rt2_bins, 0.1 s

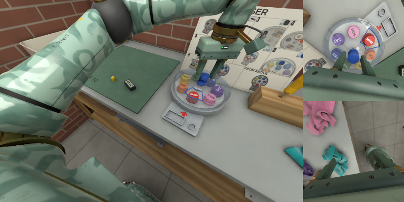R 360 -523 218, 0 0 -100, -100 0 0, 110. L 600 37 107, -1 0 -100, -58 81 0, 44. Base. Head 32 50. Camera 239 40 329, 54 34 -77, 53 -85 0

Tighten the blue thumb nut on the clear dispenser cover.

0 128 128 128 128 128 128 0 128 128 128 128 128 168 152 128 128 128 128 128
